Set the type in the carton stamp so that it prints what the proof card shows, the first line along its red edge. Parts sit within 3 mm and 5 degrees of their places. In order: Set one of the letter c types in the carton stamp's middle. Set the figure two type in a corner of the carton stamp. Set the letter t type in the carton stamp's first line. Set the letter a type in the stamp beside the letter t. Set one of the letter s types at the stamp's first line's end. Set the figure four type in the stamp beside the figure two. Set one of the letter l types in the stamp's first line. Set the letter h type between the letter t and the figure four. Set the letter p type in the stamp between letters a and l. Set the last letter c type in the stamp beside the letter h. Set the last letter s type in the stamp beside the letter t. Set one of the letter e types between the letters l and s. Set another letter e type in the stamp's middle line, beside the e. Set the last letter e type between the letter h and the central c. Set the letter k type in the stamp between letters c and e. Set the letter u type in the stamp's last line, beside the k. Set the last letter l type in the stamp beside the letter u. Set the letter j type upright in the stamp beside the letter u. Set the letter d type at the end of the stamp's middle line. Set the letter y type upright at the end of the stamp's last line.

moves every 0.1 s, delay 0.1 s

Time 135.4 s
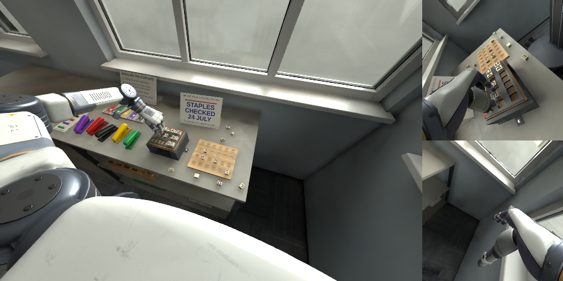C553 R636592256500600500538500593096t515488623i521606624m504606625r487607622l472604602e600489181 L430640371500600500404500529004t515467624i516441626m506456566r490459559l478459553e384559312 E522553

L500504500
L500505500
hold
hold
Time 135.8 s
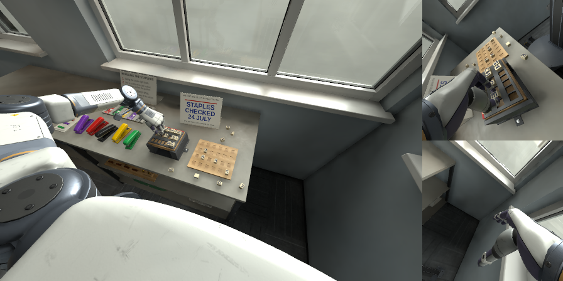C553 R636592256500600500538500593096t515488623i521606624m504606625r487607622l472604602e600489181 L430642371500600500404500529004t516467624i516441626m506456566r490459559l478459553e384560313 E522553

hold
Lt501495499i500505499
Lt500498500i500502500
Lt500501500i500499500
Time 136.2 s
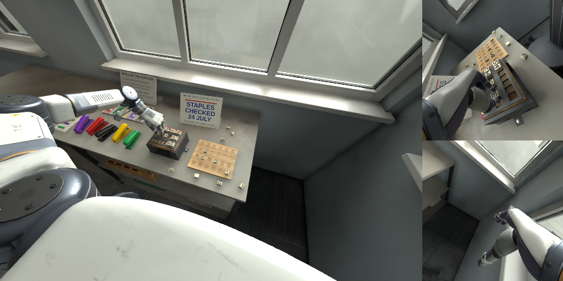C553 R636592256500600500538500593096t515488623i521606624m504606625r487607622l472604602e600489181 L431643371500600500404500529004t516467624i516440626m506456566r490459559l478459553e384560313 E522553

Lt500503500i500497500
Lt500504500i500497500
Li500497500
Lt500501500m500500502r500500502l500501502
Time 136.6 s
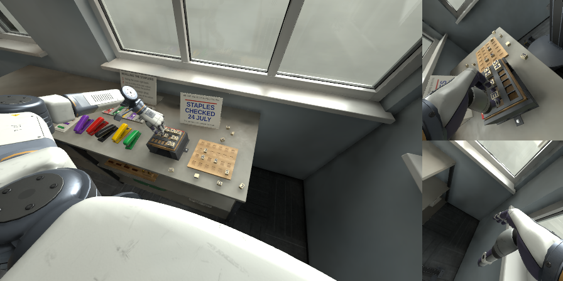C553 R636592256500600500538500593096t515488623i521606624m504606625r487607622l472604602e600489181 L431643371500600500404500529008t515470625i516438626m506456566r490459559l478459553e384560313 E522553

Li499499499m500500505l500501504
Lt500499500m500500505
Lm500500505r500500502l501501504
Lm500500502
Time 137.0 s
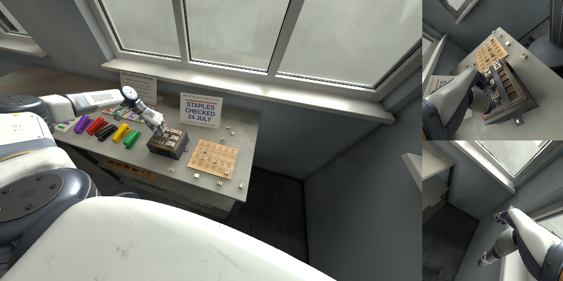C553 R636592256500600500538500593096t515488623i521606624m504606625r487607622l472604602e600489181 L431643371500600500404500529010t515471625i515436625m507457570r490459561l478460557e384560313 E522553

L499499500m500500502r500500502
L499497500r500500502l500500501
L500487499r500500502
L502478495500499500500r500500502
